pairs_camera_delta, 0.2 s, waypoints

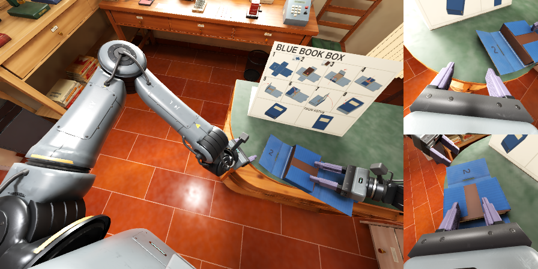R 423 138 522, -67 -16 72, 56 -75 35, 51. L 183 62 583, 67 -10 73, 51 78 -36, 74. Base. Camera 1420, 0 -42 -91

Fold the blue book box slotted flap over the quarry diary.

R: position x=-1 y=+2 z=+3 rotation rx=-0.2 ry=+0.3 rz=-0.1 | L: position x=+1 y=+3 z=+1
